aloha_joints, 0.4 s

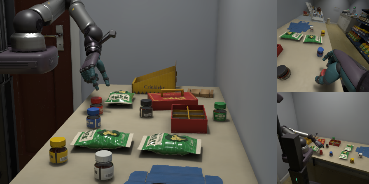R joints -69 74 -72 136 57 28 86, 360 -127 120, 39 -22 -89, -46 -89 2, 41, tips 15 8 125, 15 85 126, 6 44 74, -10 40 66, -21 39 60. Torso joints 726. Base. Camera 472 -1602 458, 2 97 -24, 100 -2 0
[-1.202, 1.298, -1.263, 2.373, 0.998, 0.487, 1.502, 0.43, 0.015, 0.008, 0.125, 0.015, 0.085, 0.126, 0.006, 0.044, 0.074, -0.010, 0.040, 0.066, -0.021, 0.039, 0.060, 0.726, 0.000, 0.000, 0.000]

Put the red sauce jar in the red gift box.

[-1.267, 1.331, -1.194, 2.416, 1.045, 0.505, 1.593, 0.44, 0.015, 0.008, 0.125, 0.014, 0.085, 0.126, 0.006, 0.044, 0.074, -0.010, 0.040, 0.066, -0.021, 0.039, 0.059, 0.726, 0.000, 0.000, 0.000]
